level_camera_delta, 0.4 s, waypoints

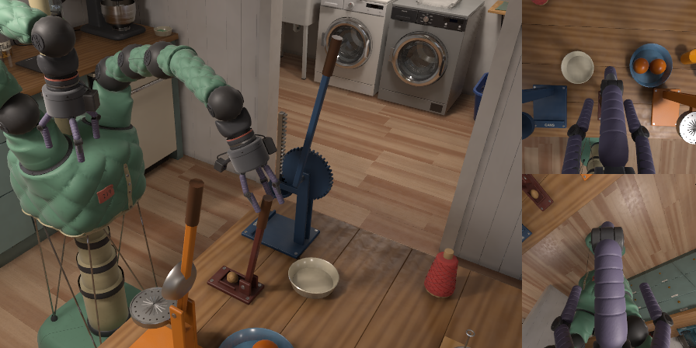R -384 550 940, 0 100 0, -54 0 -84, 102. L 35 680 943, 41 87 -26, -10 -25 -96, 53. Camera 1008, 1 54 84, 100 -2 0

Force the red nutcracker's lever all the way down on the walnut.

R499500501 L474521517508500512485
